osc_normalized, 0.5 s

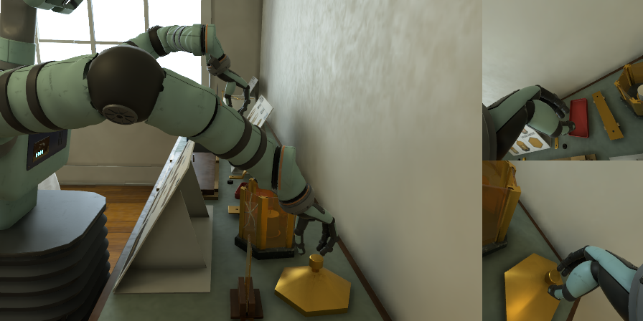R 667 -159 101, -4 2 -100, 97 22 -3, 27, tips 13 20 105, 18 59 105, 3 60 105. L 527 209 309, -4 -1 -100, -92 -39 5, 16, tips 12 -26 105, 18 -53 105, 4 -54 105. Base. Camera 486 -775 469, 6 95 -29, 100 -5 3

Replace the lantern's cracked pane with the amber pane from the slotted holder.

[-0.545, -0.162, 0.350, 0.166, 0.361, -0.306, 0.59, 0.001, 0.031, -0.001, 0.000, -0.025, -0.002, 0.000, -0.033, -0.003, 0.108, -0.615, -0.378, -0.073, 0.153, 0.177, 0.61, 0.000, 0.000, 0.000, 0.000, 0.000, 0.000, 0.000, 0.000, 0.000, 0.000, 0.000, 0.000]
